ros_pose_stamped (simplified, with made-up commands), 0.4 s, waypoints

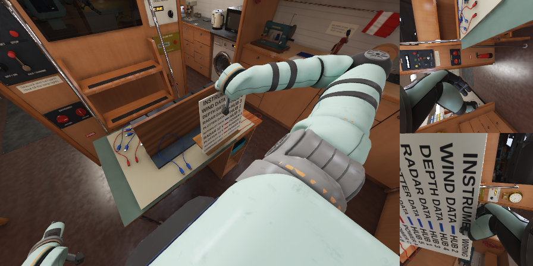R 344 -440 1246, 2 -70 -71, 100 3 0, 0, tips 13 39 102, 18 49 104, 4 52 104. L 380 343 976, 23 63 -74, -94 34 0, 22, tips 12 -22 104, 18 -57 105, 3 -57 105. Base. Head -39 51. Camera 51 -51 1570, 49 -40 -78, -63 -77 0
right_pose: {position: {x: 0.3439, y: -0.4398, z: 1.2456}, orientation: {x: 0.643, y: 0.665, z: -0.264, w: 0.274}}
right_gripper: {position: 0.0000}
right_thumb: {thumb_x: 0.0131, thumb_y: 0.0395, thumb_z: 0.1023}
right_index: {index_x: 0.0181, index_y: 0.0489, index_z: 0.1043}
right_middle: {middle_x: 0.0036, middle_y: 0.0518, middle_z: 0.1039}
left_pose: {position: {x: 0.3803, y: 0.3427, z: 0.9764}, orientation: {x: -0.535, y: 0.765, z: 0.205, w: 0.295}}
left_gripper: {position: 0.0223}
left_thumb: {thumb_x: 0.0123, thumb_y: -0.0220, thumb_z: 0.1042}
left_index: {index_x: 0.0177, index_y: -0.0568, index_z: 0.1051}
left_middle: {middle_x: 0.0035, middle_y: -0.0569, middle_z: 0.1055}
base: {forward: 0.0000, left: 0.0000, turn_left: 0.000}
head: {pan: -0.686, tilt: 0.890}

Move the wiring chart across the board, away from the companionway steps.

right_pose: {position: {x: 0.3444, y: -0.4387, z: 1.1563}, orientation: {x: 0.642, y: 0.666, z: -0.265, w: 0.274}}
right_thumb: {thumb_x: 0.0166, thumb_y: 0.0649, thumb_z: 0.0862}
right_index: {index_x: 0.0167, index_y: 0.0241, index_z: 0.0898}
right_middle: {middle_x: 0.0039, middle_y: 0.0458, middle_z: 0.1014}
left_pose: {position: {x: 0.3799, y: 0.3434, z: 0.9760}, orientation: {x: -0.534, y: 0.765, z: 0.204, w: 0.295}}
left_gripper: {position: 0.0229}
left_thumb: {thumb_x: 0.0124, thumb_y: -0.0217, thumb_z: 0.1042}
left_index: {index_x: 0.0177, index_y: -0.0576, index_z: 0.1053}
head: {pan: -0.689, tilt: 0.889}
